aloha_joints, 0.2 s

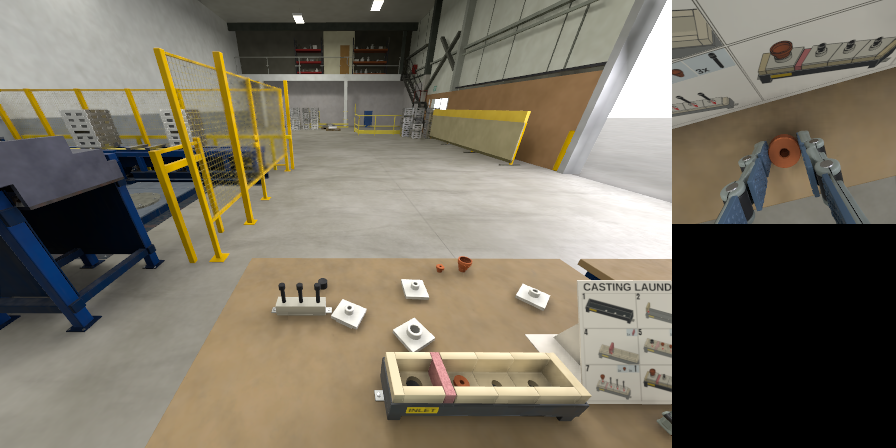R joints -88 -68 -128 54 -49 76 -50, 245 -624 37, 0 0 -100, -1 -100 0, 33. Torso joints 337. Base. Camera 11 135 652, 89 0 -46, 0 -100 0
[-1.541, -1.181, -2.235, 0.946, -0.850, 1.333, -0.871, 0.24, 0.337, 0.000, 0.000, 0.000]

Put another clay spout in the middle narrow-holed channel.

[-1.540, -1.166, -2.228, 0.942, -0.844, 1.351, -0.874, 0.15, 0.337, 0.000, 0.000, 0.000]
